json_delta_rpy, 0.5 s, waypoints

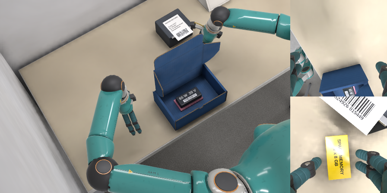R 665 -125 838, 26 15 -95, 68 -73 7, 59, tips 0 -39 146, 12 37 147, -12 37 147. L 510 285 931, 0 -17 -99, 94 -34 5, 126, tips 0 75 145, 12 -74 146, -12 -74 147. Base. Camera -159 493 2315, 44 -18 -88, -52 -85 -9

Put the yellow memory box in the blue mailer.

{"right": {"position": {"x": 1.1, "y": 2.7, "z": -19.5}, "rotation": {"roll": 0.1, "pitch": -0.1, "yaw": 0.9}, "grip": 0.45, "thumb": {"thumb_x": 0.0, "thumb_y": 2.1, "thumb_z": 0.0}, "index": {"index_x": 0.0, "index_y": -1.8, "index_z": 0.0}, "middle": {"middle_x": 0.0, "middle_y": -1.8, "middle_z": 0.0}}, "left": {"position": {"x": 0.0, "y": -0.1, "z": 0.5}, "thumb": {"thumb_x": 0.0, "thumb_y": 1.1, "thumb_z": 0.2}, "index": {"index_x": 0.0, "index_y": 0.1, "index_z": 0.1}, "middle": {"middle_x": 0.0, "middle_y": 0.1, "middle_z": 0.1}}}
